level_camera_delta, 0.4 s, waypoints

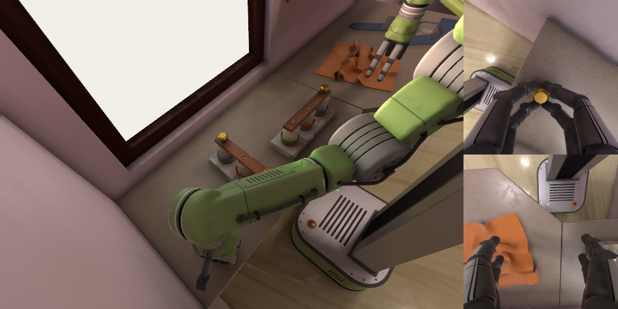R 465 465 666, 0 100 0, -69 0 -73, 126, tips 18 -74 147, 18 74 147, -18 74 147, -18 -74 147. L -77 574 121, -1 100 0, -97 -1 23, 3, tips 18 9 147, 18 -10 147, -18 -8 147, -18 8 147. Base. Camera 603, -7 81 58, 100 9 0

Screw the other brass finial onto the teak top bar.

R500500500500500500500 L510451567500453500497t500465476i500547462m500545462r500453461
